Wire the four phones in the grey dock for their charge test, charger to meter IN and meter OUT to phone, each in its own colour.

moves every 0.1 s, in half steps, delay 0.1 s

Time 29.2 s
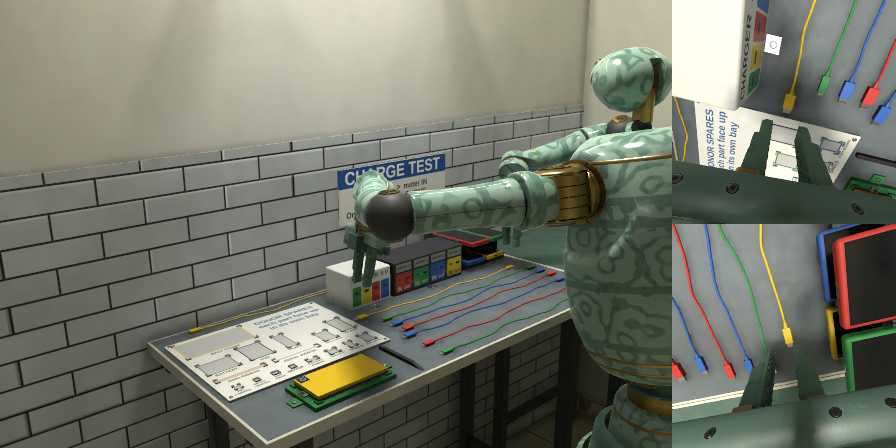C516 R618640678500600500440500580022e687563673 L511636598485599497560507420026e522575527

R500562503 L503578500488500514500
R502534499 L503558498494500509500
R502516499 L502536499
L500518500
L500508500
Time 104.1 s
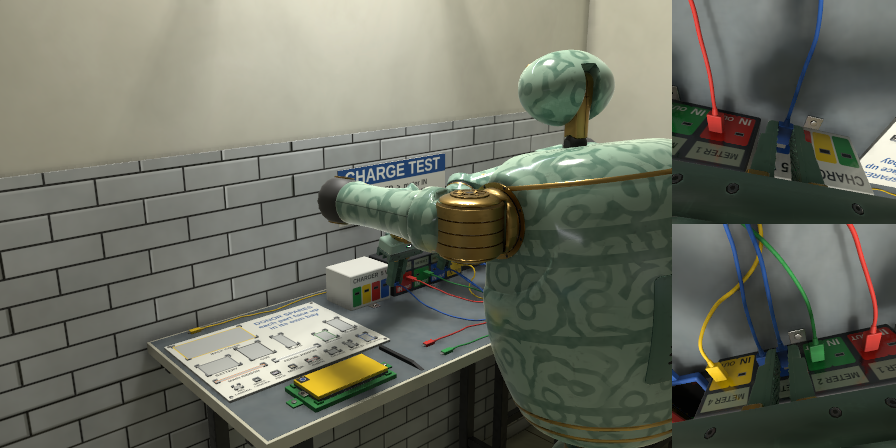C516 R566642648484597520421500439010e643568627 L531644620484597519421499439015e501573551

R497512502 L497512502
R497504502 L498506504
R496500505 L495500506
R494498509 L492498509
R491498512 L490498513
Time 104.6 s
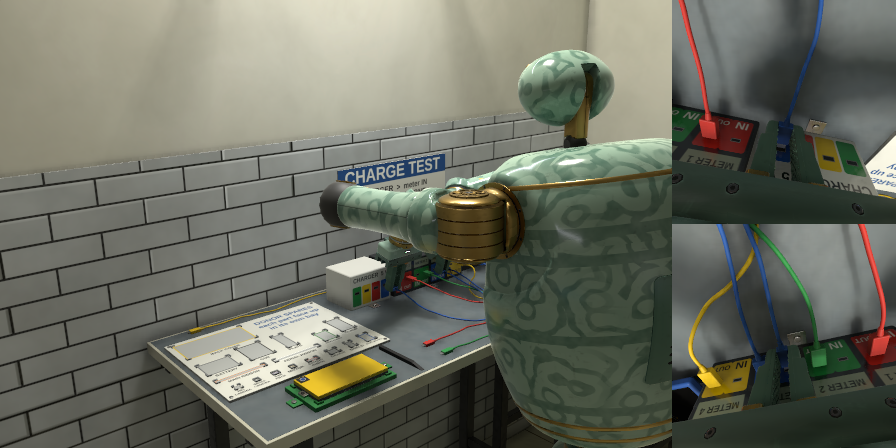C516 R565645649484597520421500439010e642570627 L531647621484597519421499439015e501575552

R485500517 L486500518
R481500522 L480500523
R486500521504500502500 L481500522
hold
R489500516
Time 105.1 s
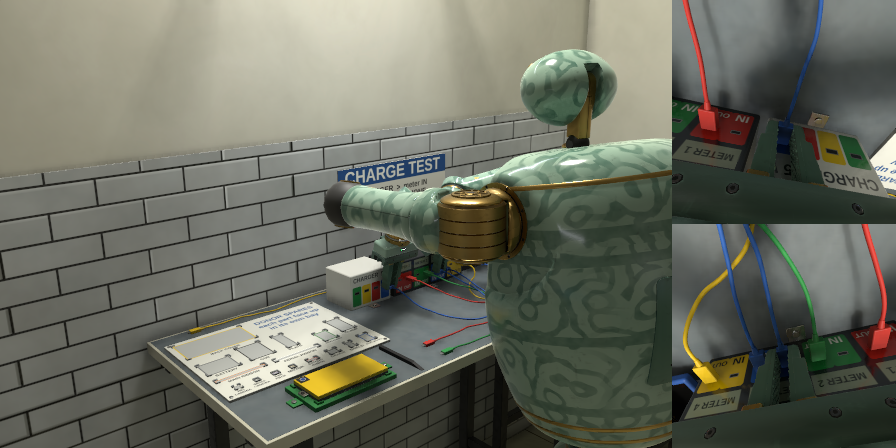C516 R563645651485597519421500439010e639570626 L529646623485597518421499439015e503575552

hold
R491500514 L490500513
R495498506 L495500506
R500498500 L500500500
R502498499 L502500499
R502498499501500502510 L502500499501500502510
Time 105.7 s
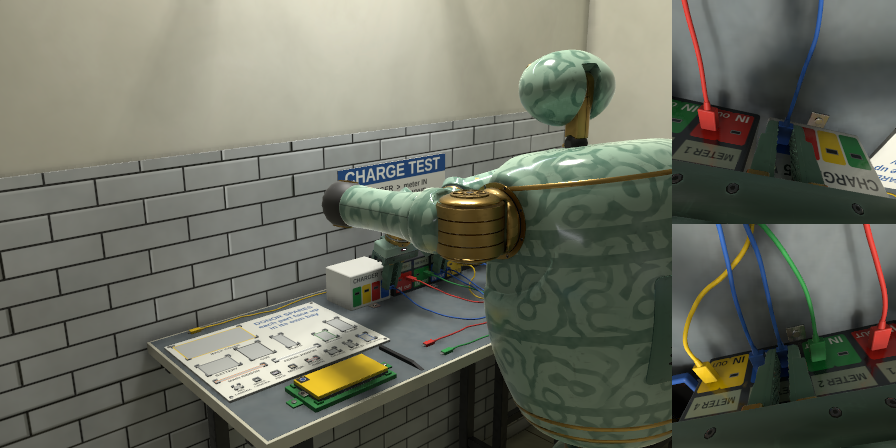C516 R563645651485597521421500439010e640570627 L529646623485597519421499439015e502575552

R500498500500500500505 L502500499501500502505
hold
hold
hold
hold
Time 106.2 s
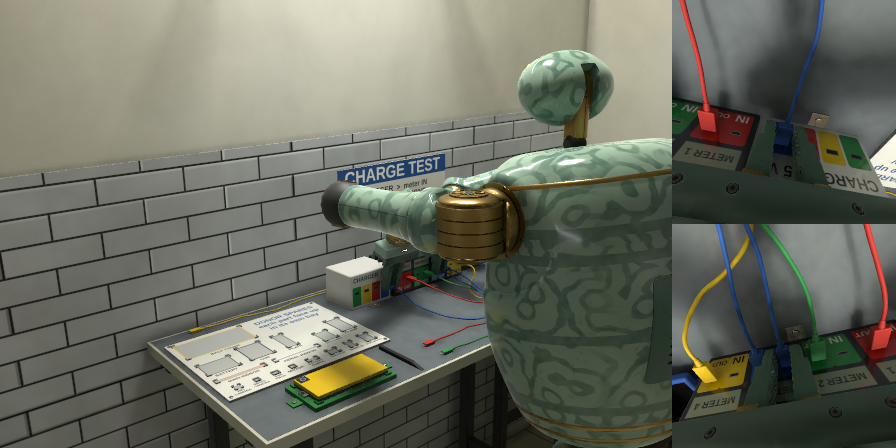C516 R563645651484597521421500439015e640570627 L529646623484597520421499439020e502575552

R502498499
R502494496 L502494496
R504486495 L505486494500498500500
R510468490500506500500 L510472487500492500500
R518450484501516502500 L516460478500482500500
R533440480501526502500 L519460465500472500500
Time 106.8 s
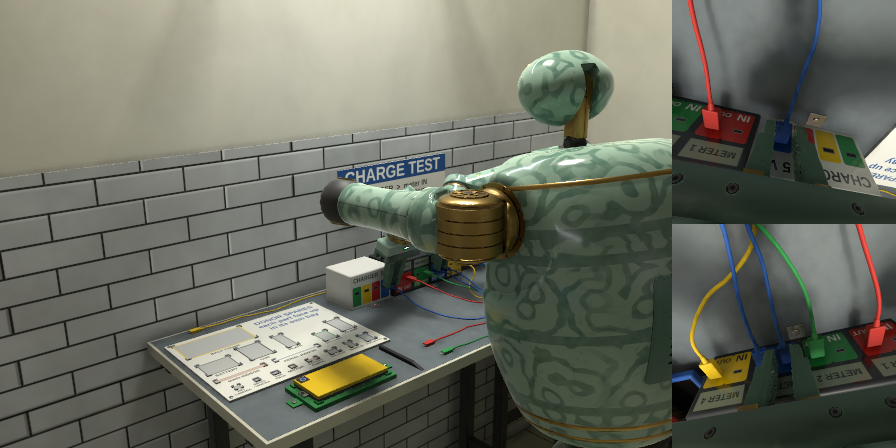C516 R564641650485597521420500441015e641568627 L530644622483597519422499437020e501573552

R550440480500534500503 L518468458500466500500
R565454483500538500500 L518478451500462500500
R577470489500540500500 L516484448500462500500e492496493
R584482494499540498500 L516490445500462500500
R586490497499538498500 L513496445500462500500
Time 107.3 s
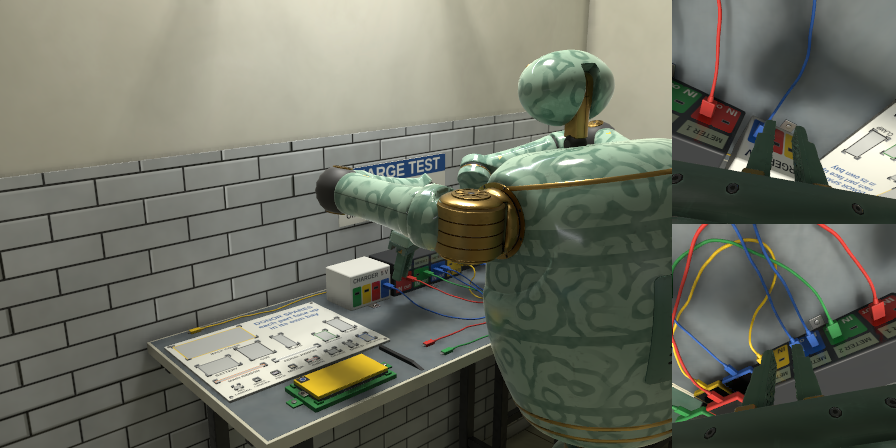C516 R576629645490596526407500464018e654558627 L534636612478597514442499418020e499567550

R587496499500538500500 L513496445500462500500
R587500499500540500500 L515498443498462501500
R587500499499540498503 L513498445498462501500
R587500499499538498500 L512500446500460500500
R586500500500538500500 L513500445500460500500
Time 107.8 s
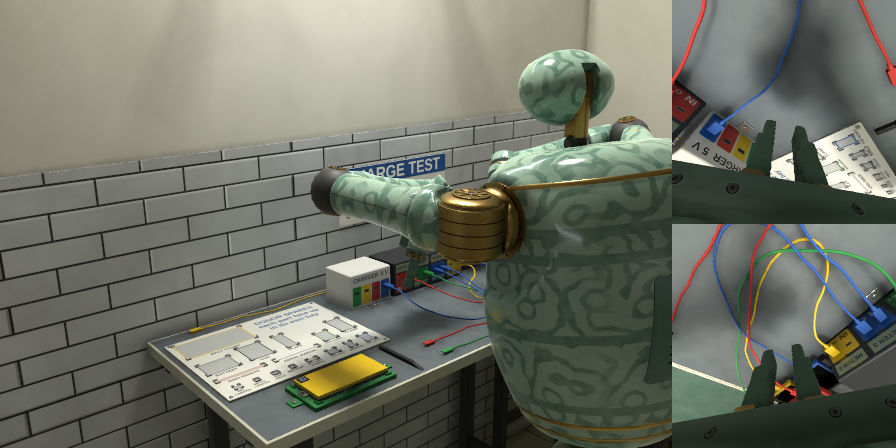C516 R602627644500596527400499504021e672557625 L538635595474596505478499402020e497567548

R584500499502538499500 L513500445498462501500
R584500499500538497500 L513498445498462501500
R586500500499538498500 L512500443500462500500
R586500500500538500503 L512500443500462500500
R586502497502540499500 L513500445498462501500e491524492
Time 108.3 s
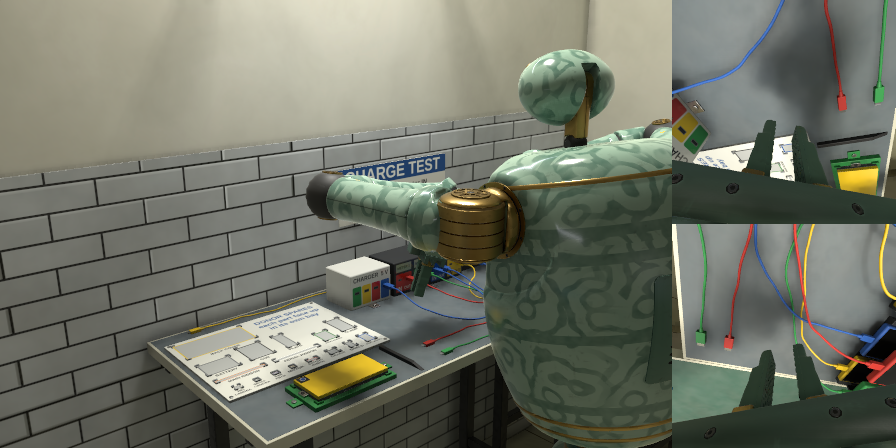C516 R625627644510596526408499538021e689559619 L541635580473596496515500401020e495569546

R586508497500540497500 L513502445498462501500
R581516501499538498500 L513506445499462498500
R573532500499536498500 L512510446499462498500
R559544498502536499500 L511514452498464501503
R534544499502526499500 L507520467498474501500
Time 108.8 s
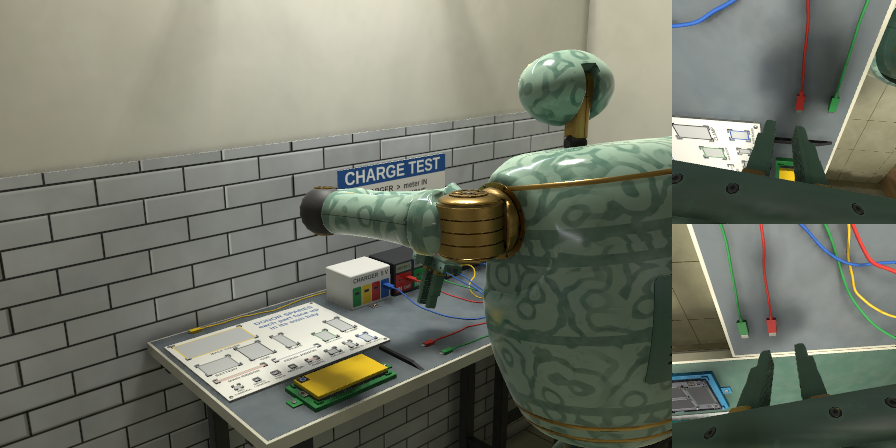C516 R645630644518596521425499566024e704564610 L544636567476596487545499411020e492576543

R514536499500516500500 L504520482498484501500
R503520500 L502512493
L502504499
hold
hold
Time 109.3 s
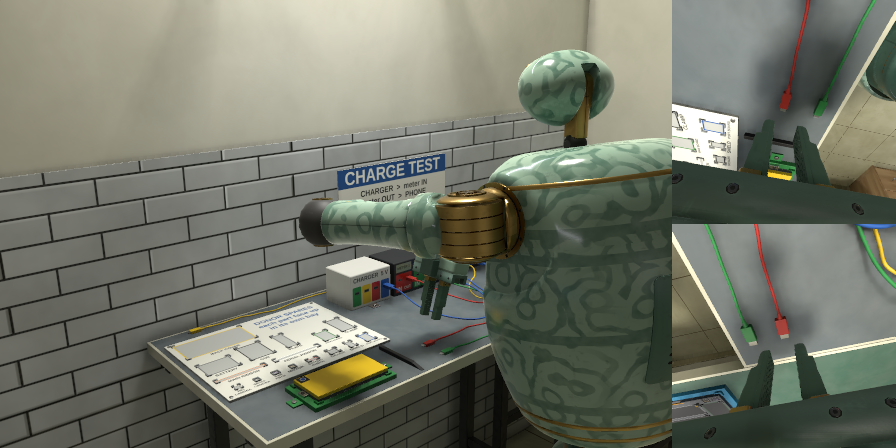C516 R651639644521596518437499578024e705567609 L545640561477596482560499420023e492581542

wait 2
R499512498 L500512500502500499500
R499530498500502500500 L498530501
R500552500498502501500 L498552501502498496500
R501564502498502501500 L500564503
R500556500 L500556500503500498500
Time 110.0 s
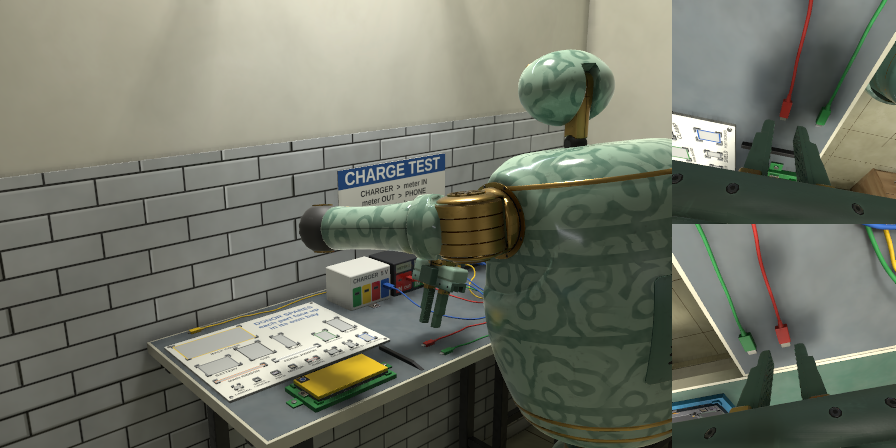C516 R651645644521596517438500578024e704568610 L545646561479596482560499420023e491585540

R500536500 L500536500
R499518498 L502518499
R500508497 L502508499e501494504
hold
R500504500 L500504500
